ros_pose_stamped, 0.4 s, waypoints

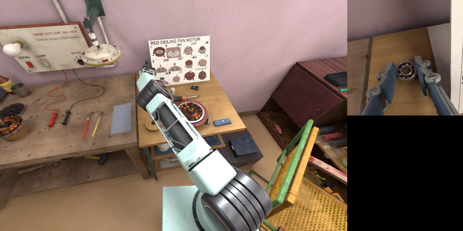R 868 303 36, 73 19 -65, 26 -97 0, 33. Base. Camera -4 133 669, 62 -2 -78, -4 -100 0
pose: {position: {x: 0.8677, y: 0.3028, z: 0.0357}, orientation: {x: -0.902, y: -0.120, z: -0.412, w: 0.053}}
gripper: {position: 0.0334}
base: {forward: 0.0000, left: 0.0000, turn_left: 0.000}

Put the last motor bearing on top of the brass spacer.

pose: {position: {x: 0.7651, y: 0.2230, z: 0.1096}, orientation: {x: -0.918, y: -0.220, z: -0.323, w: 0.061}}
gripper: {position: 0.0210}
base: {forward: -0.0001, left: 0.0001, turn_left: 0.000}
